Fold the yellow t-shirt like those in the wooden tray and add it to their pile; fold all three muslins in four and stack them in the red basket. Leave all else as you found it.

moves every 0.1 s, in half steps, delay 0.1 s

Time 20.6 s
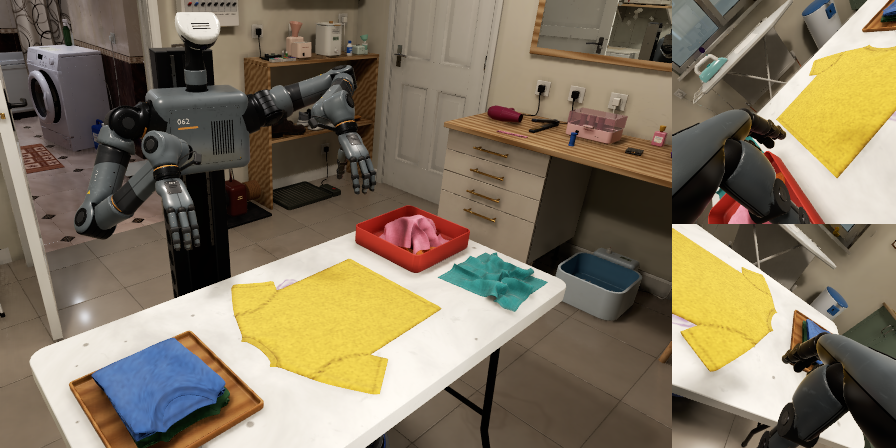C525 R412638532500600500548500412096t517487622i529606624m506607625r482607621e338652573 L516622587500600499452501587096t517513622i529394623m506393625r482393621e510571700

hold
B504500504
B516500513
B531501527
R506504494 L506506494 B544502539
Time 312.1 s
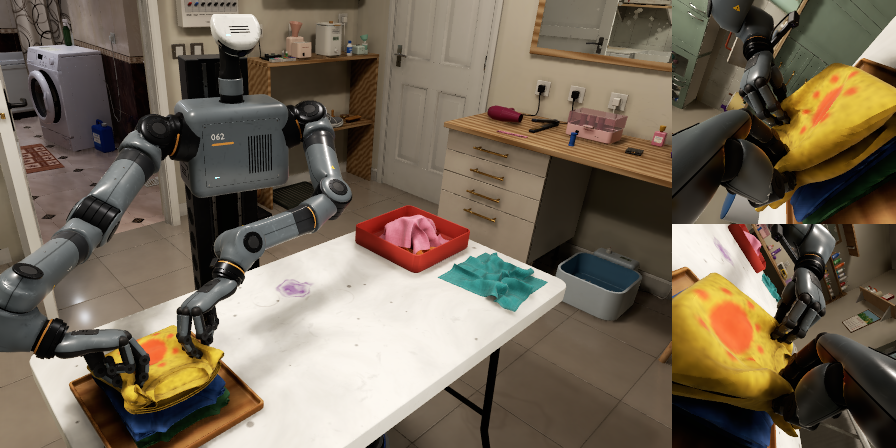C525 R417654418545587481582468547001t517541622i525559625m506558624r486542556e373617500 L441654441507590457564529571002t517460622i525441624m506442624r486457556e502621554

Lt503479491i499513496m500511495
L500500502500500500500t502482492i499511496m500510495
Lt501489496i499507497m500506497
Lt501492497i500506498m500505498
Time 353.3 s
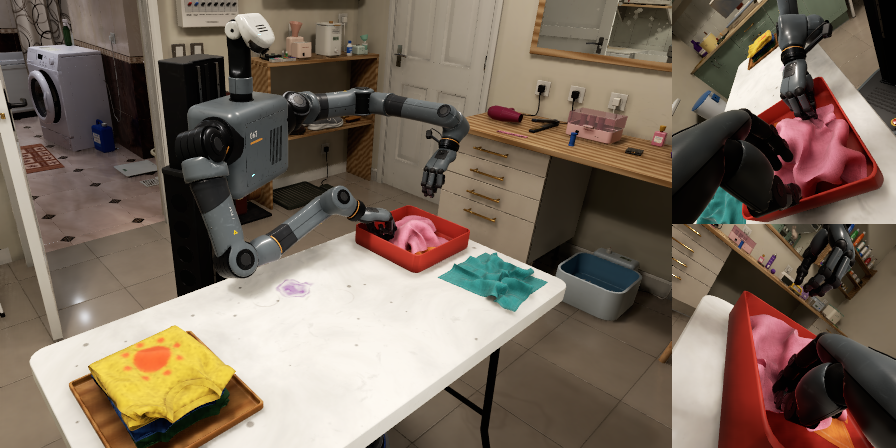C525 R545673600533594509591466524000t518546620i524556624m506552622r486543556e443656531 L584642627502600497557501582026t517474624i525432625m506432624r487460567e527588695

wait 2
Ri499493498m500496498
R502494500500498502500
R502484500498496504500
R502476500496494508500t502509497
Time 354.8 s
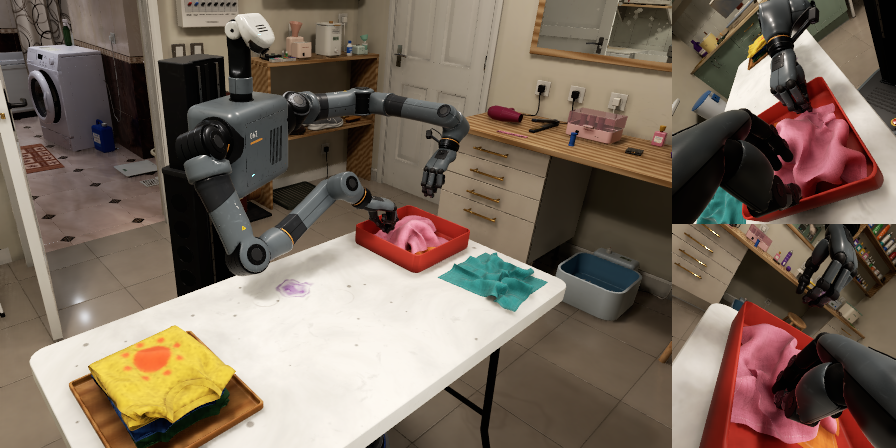C525 R545665600523597508592476532000t517546621i524555624m506551623r486543556e451652529 L583642627502600497557501582026t517474624i525432625m506432624r487460567e527588695

R502490512498490504500t500496501i500500499m500503501r500499504e522486494
R502488518498486506500t499489502i500505500m500508502r500498507e530482494
R502488518496484506500t499485502i501509501m500512502r500497510
R502490518496482506500t499489502i501507501m500508501
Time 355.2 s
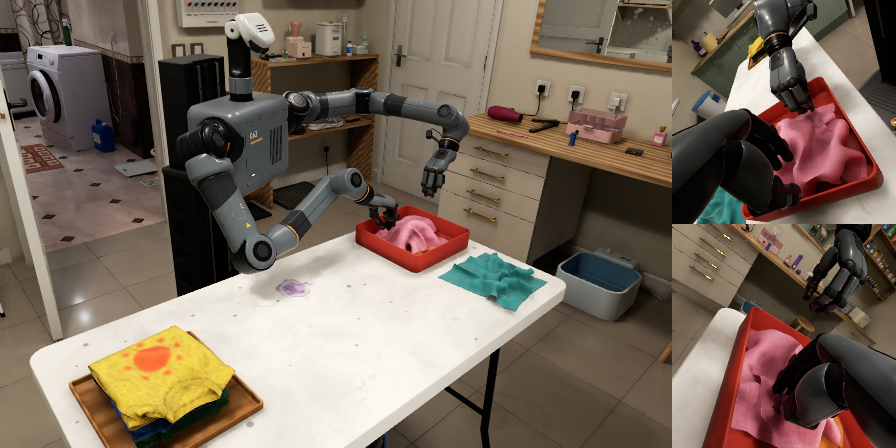C525 R546663603519598508590479539002t517539622i524558624m506556624r487542560e455650528 L584642627502600497557501582026t517474624i525432625m506432624r487460567e527588695

R502492518496482506500t500489500i501509500m500509500r500499505
R500494516496484506500t500496500i500503500m500503500
R500494514498484508500t501492500i501507500m500508500
R502496514498484508500t501497501i500502500m500503500
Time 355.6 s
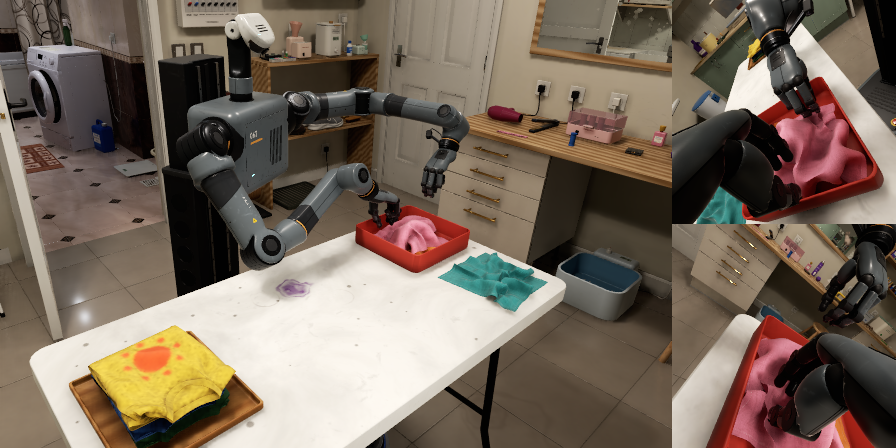C525 R546661607514599507585485551022t516528623i525566625m506565625r487540567e460646528 L584642627502600497557501582026t517474624i525432625m506432624r487460567e527588695

R502498514496484506500t500493501i501507500m500508500
R500500514496484504500t500497500i500503500m500503500
R500502512498488504500t500493500i501508500m500508500e520482492
R500506510500490504500t500498500i500502500m500502500e518482490
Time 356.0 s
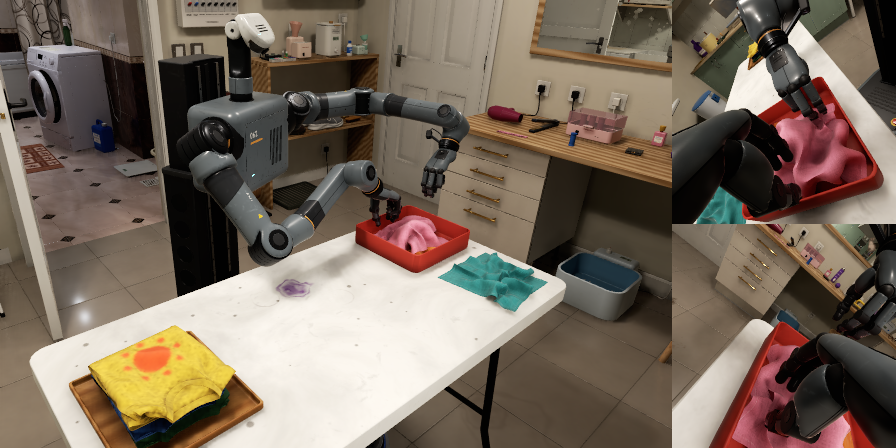C525 R546661610508599506579490561034t517522624i526572625m506572625r487540567e465643528 L584642627502600497557501582026t517474624i525432625m506432624r487460567e527588695

R500510510498490502500t500493500i501506500m500506500
R500512510498490502500t500497500i500502500m500502500
R500514508498492502500t500492500i501507500m500507500
R500516504500494502500t500493500i501507500m500507500
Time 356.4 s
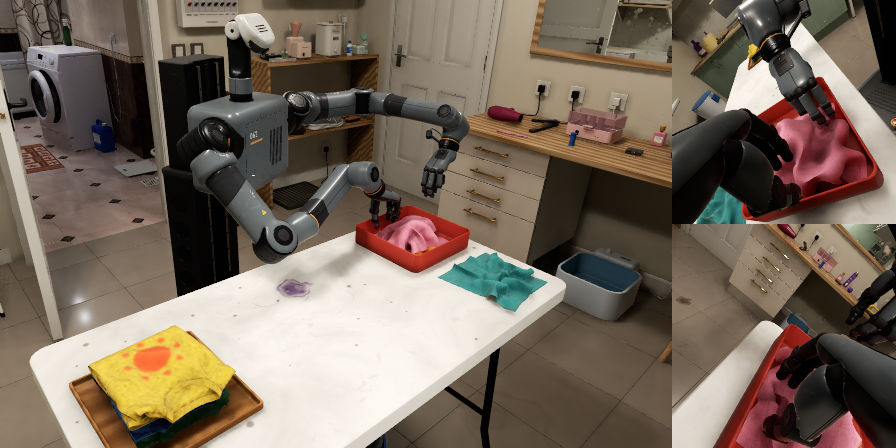C525 R546663612506600505574492567045t517516624i526578625m506578625r487540567e468640527 L584642627502600497557501582026t517474624i525432625m506432624r487460567e527588695

R500516502
R500516500
R498516498
R498518500
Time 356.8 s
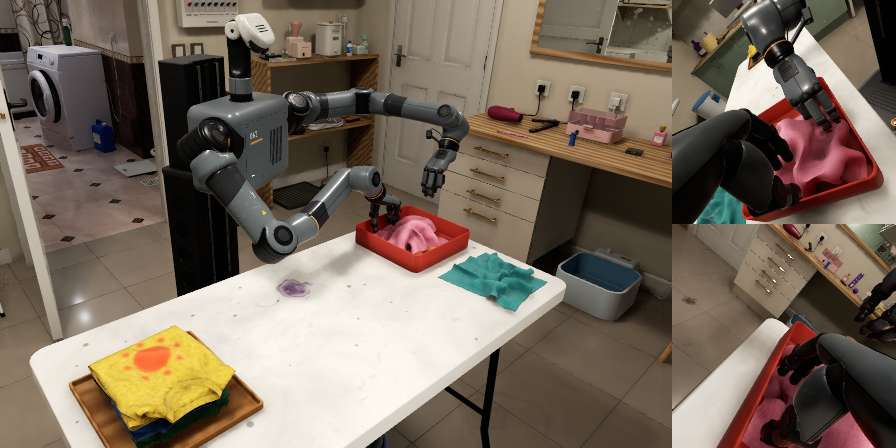C525 R546667612505600505573493568058t517510624i527584625m506584625r487540567e468641528 L584642627502600497557501582026t517474624i525432625m506432624r487460567e527588695

R500518500
R500520500
R500522500
R500518500
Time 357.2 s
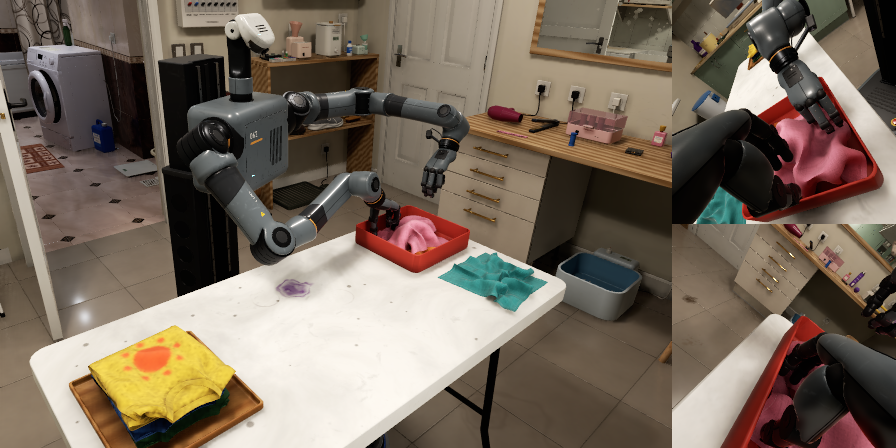C525 R546671612505600505573493568058t517510624i527584625m506584625r487540567e467642528 L584642627502600497557501582026t517474624i525432625m506432624r487460567e527588695

hold
hold
hold
R500506500498500502500t501501500i500499500m500499500
R500506500496500504500t501502500m500498500
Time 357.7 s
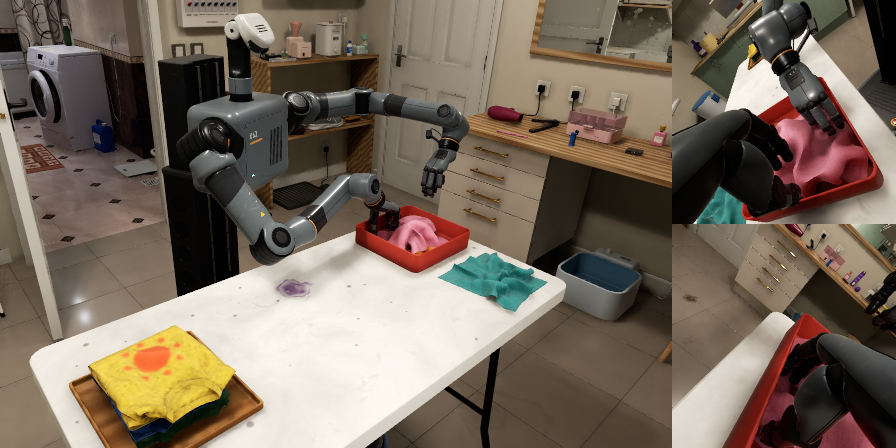C525 R546672612505600505573493568059t516509624i527584625m506584625r487540567e467642528 L583642627502600497557501582026t517474624i525432625m506432624r487460567e527588695

R500506500496500504500t501505500
R500504500498500504500t501513499i500495500m500494499r500500497
R500504500t502521497i499491499m500491498
Rt502522497i499490499m500490498r500500497
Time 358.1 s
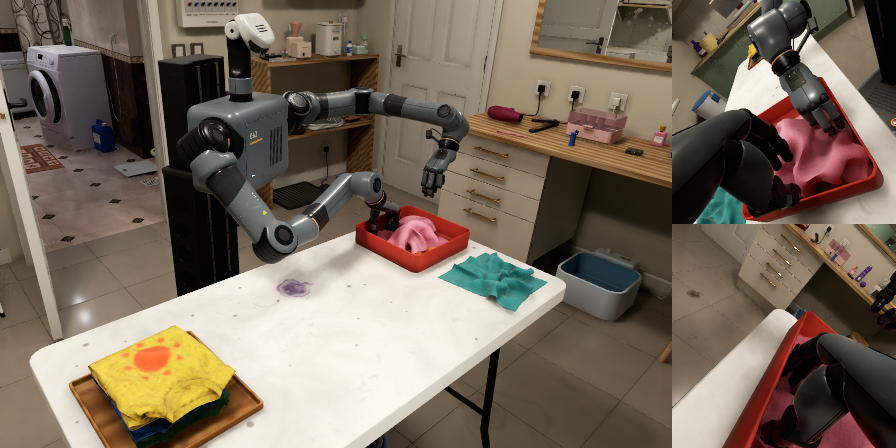C525 R546672612502600502573497568053t517513624i527583625m506582625r487540566e468641529 L583642627502600497557501582026t517474624i525432625m506432624r487460567e527588695

Ri499491499m500491499r500500497
R500500498500500498500t500506499
Rt499497501i500499500m500499501r500500499
R500500500t499490502i500502500m500503501r500500503
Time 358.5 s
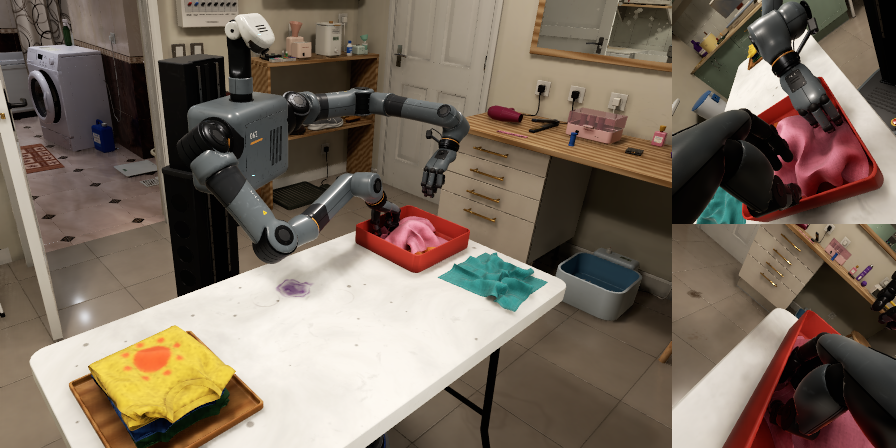C525 R546673612502600502573497568021t519534621i526571624m506570623r487540562e468641529 L584642627502600497557501582026t517474624i525432625m506432624r487460567e527588695

Rt499485503i500505501m500506502r500500505
Rt499488502i500502501m500503501
Rt499490501
Rt499494501i500498500m500498500
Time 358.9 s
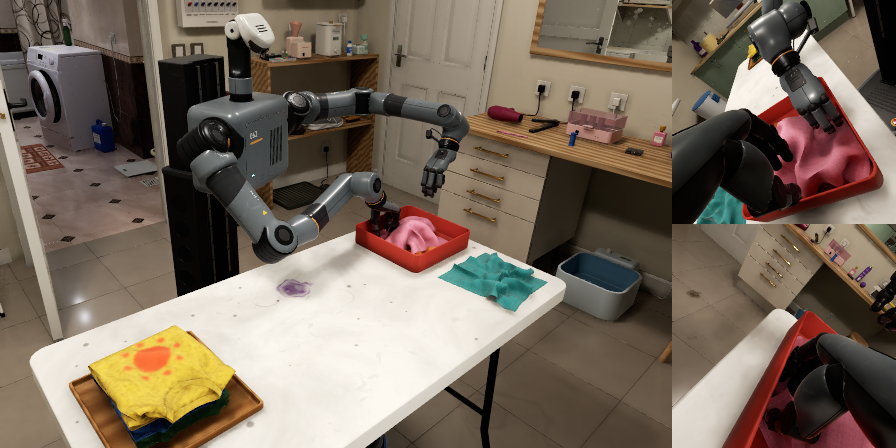C525 R546673612503600502573497568036t517523623i526575625m506575625r487540566e468641529 L583642627502600497557501582026t517474624i525432625m506432624r487460567e527588695

R500504498502500500500
Rt500501501i500497500m500497500
Rt500505499i500497499m500498499
R498506498500500498500t501514497i499493498m500494498r500500497
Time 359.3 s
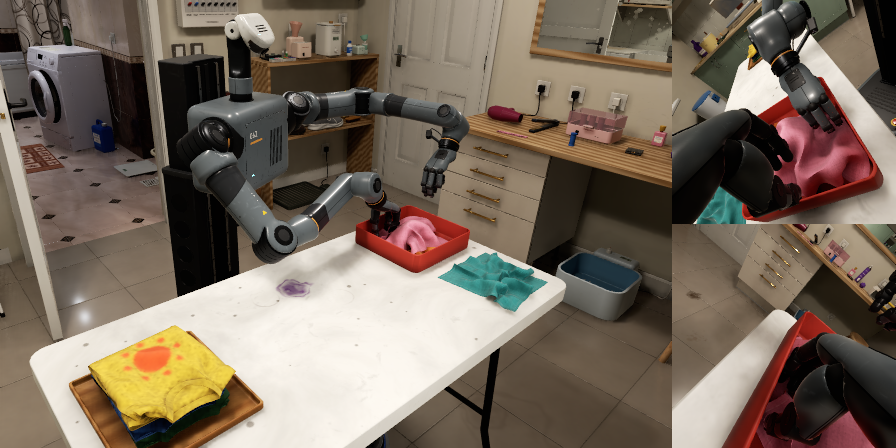C525 R546672612503600503573496568037t517519624i526573625m506573625r487540567e468641529 L583642627502600497557501582026t517474624i525432625m506432624r487460567e527588695

Rt502522495i499490498m500491497
R500504500t502519495i499491498r500500497
Rt501513497i499493499m500493499r500500497
Rt500507498i500494499m500495499r500500497
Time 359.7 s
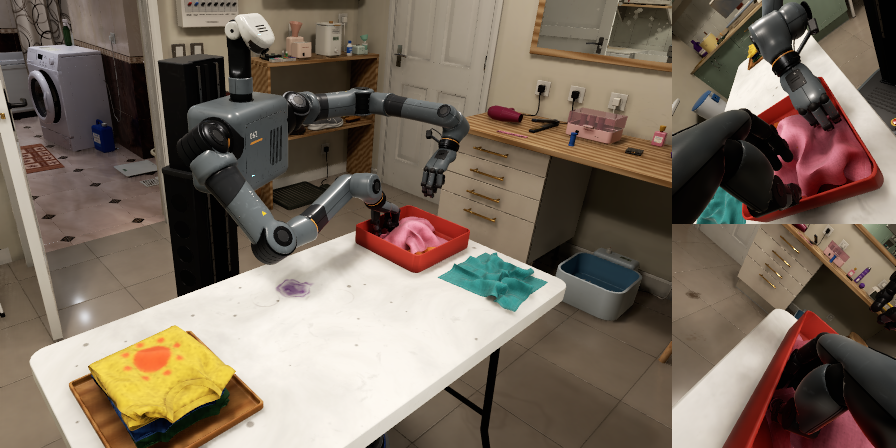C525 R546673612503600503573496568009t518538620i525563623m506564622r487540564e467642529 L584642627502600497557501582026t517474624i525432625m506432624r487460567e527588695

Rt500505499m500495499r500500497
Rt500504499i500495499m500495499r500500497
Rt500503500i500496500m500496500
Rr500501497
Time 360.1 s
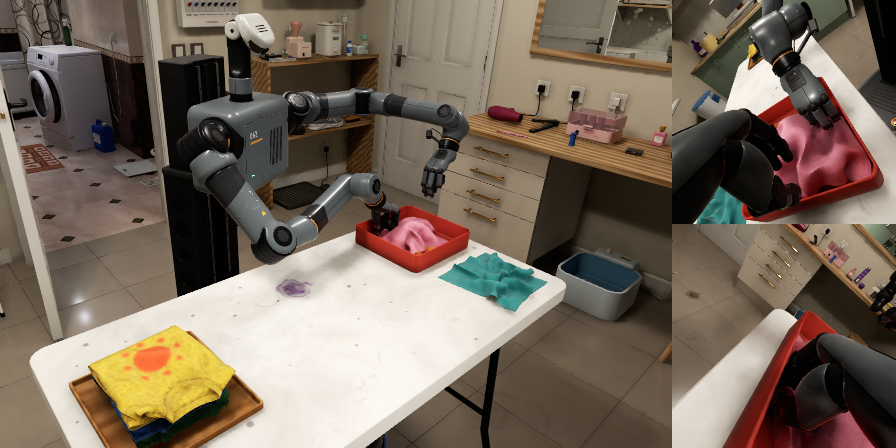C525 R546673612503600503573496568000t518544619i525559622m506559622r487540560e467642529 L584642627502600497557501582026t517474624i525432625m506432624r487460567e527588695

R500500500502500500500m500497500
Rt500502500i500496499
R500502498500500498500t500501500r500501499
R500502500500500498500t500503499i500496499m500497499
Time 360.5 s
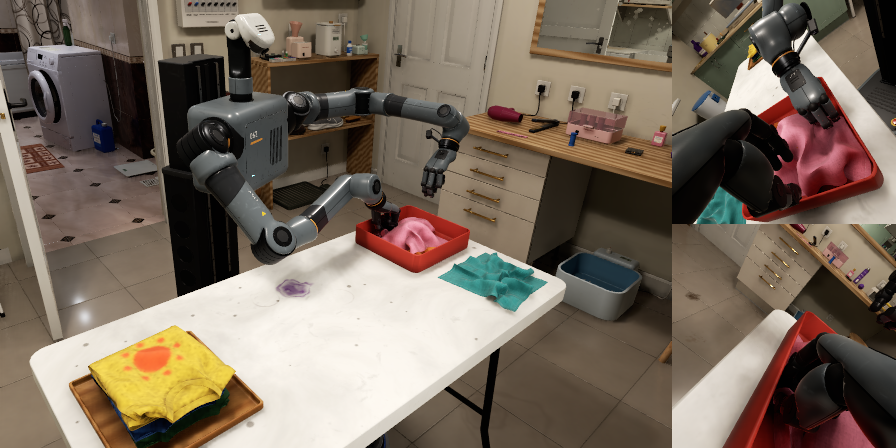C525 R546673612503600504573495568000t518543620i525558623m506558623r487541557e467642529 L583642627502600497557501582026t517474624i525432625m506432624r487460567e527588695

R498500500502500498500t501508497i499493498m500495498r500501499
Rt501509497
Rt501510497i499493498m500494498r500501500
R500500500502500498500t501510496i499492497
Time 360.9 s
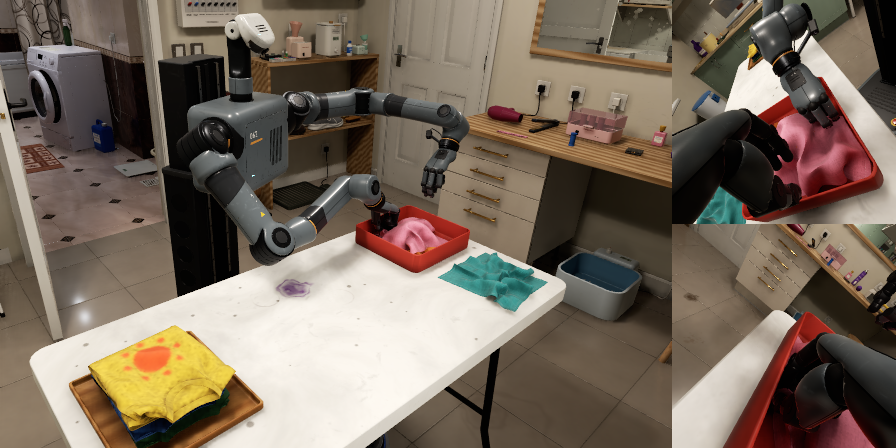C525 R546673612505600504573493568000t518543620i524557624m506557622r486542556e466642528 L584642627502600497557501582026t517474624i525432625m506432624r487460567e527588695

Rt501510496m500494498
Rt501511496i499491497
hold
R500500500502500498500m500494497
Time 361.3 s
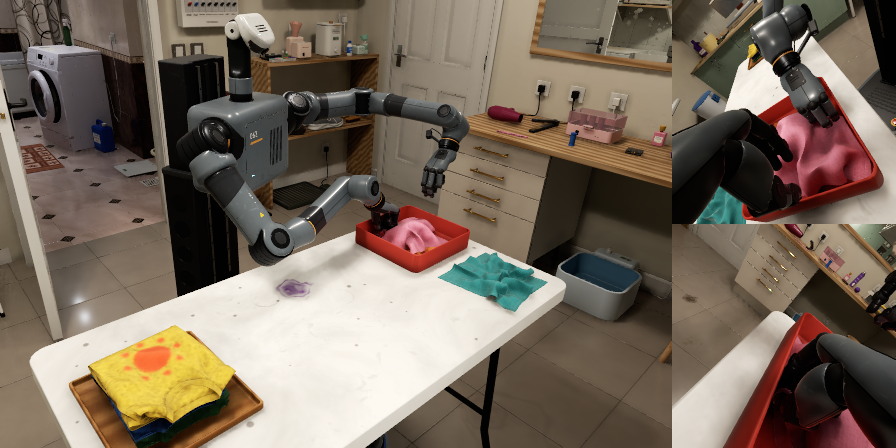C525 R546673612506600505573492568000t518544620i524557624m506556623r486543557e466643528 L583642627502600497557501582026t517474624i525432625m506432624r487460567e527588695

Ri499490497
Rm500493497
hold
Rt501512495
Ri499490496
Rm500493497
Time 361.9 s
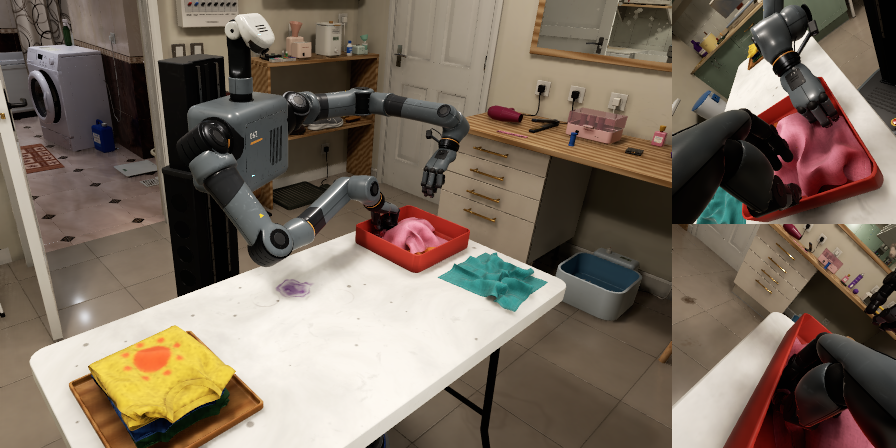C525 R546673612507600506573491568000t518543621i524557624m506555623r486543557e465643528 L583642627502600497557501582026t517474624i525432625m506432624r487460567e527588695

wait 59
R500492498
R500484498
R502476496
R502474496
R502470496
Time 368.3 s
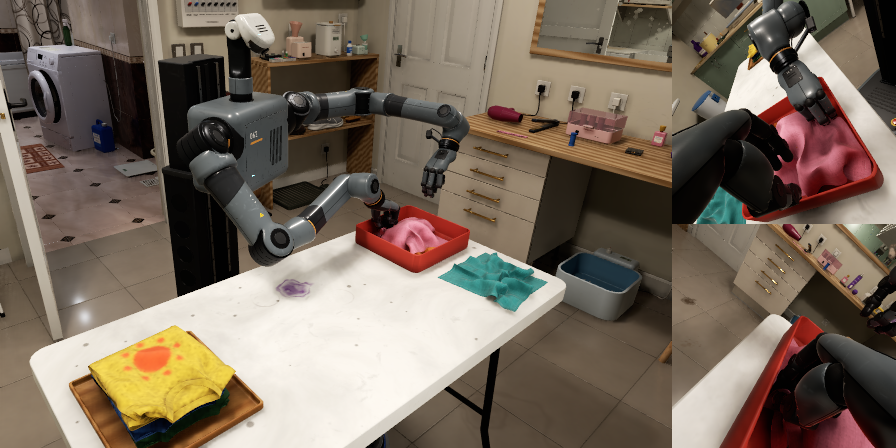C525 R546670612507600506573491568000t518543621i524557624m506555623r486543557e466642527 L584642627502600497557501582026t517474624i525432625m506432624r487460567e527588695

R500468494
R498464490500502500500
R496458488500506500500
R494452482498506500500
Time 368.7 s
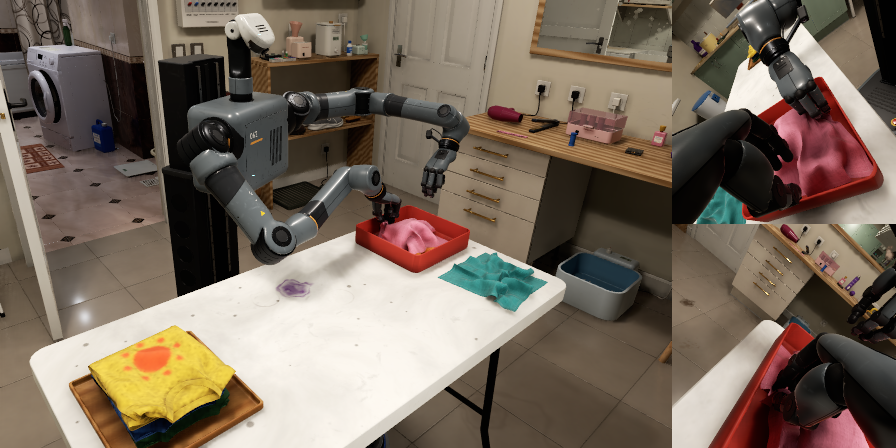C525 R546663611507600506573491568000t518543621i524557624m506555623r486543557e468640526 L584642627502600497557501582026t517474624i525432625m506432624r487460567e527588695

R490450478498506500500
R486452476500506502500
R484456476500506500500
R484462474500506498500
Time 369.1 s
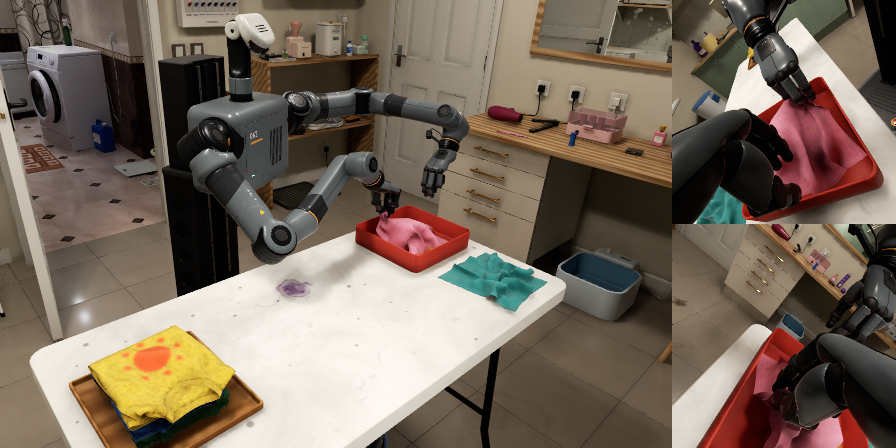C525 R544653606507600506576491564000t518543621i524557624m506555623r486543557e468639523 L584642627502600497557501582026t517474624i525432625m506432624r487460567e527588695

R484468476498506496500
R482472474498508494500
R480474474498508494500
R476476472498506494500
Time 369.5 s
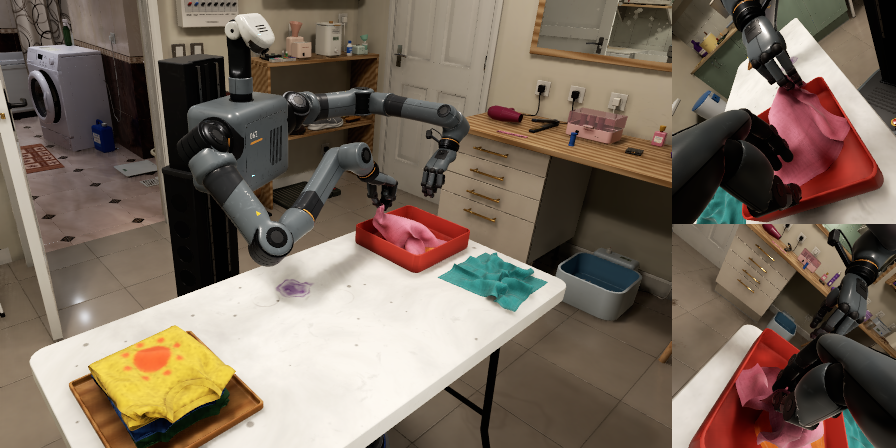C525 R541645601510599505579489560000t518543621i524557624m506555623r486543557e466638520 L584642627502600497557501582026t517474624i525432625m506432624r487460567e527588695

R476478472498506494500
R474482472498508496500
R474484474500506496500
R484490482500504496500
